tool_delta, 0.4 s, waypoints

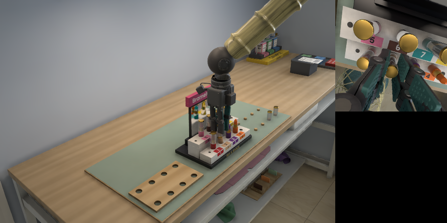R 154 541 971, 0 100 0, 69 0 73, 15. Base. Camera 1519, -2 44 90, 100 5 0

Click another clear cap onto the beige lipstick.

R497512499500500500485 B500500500
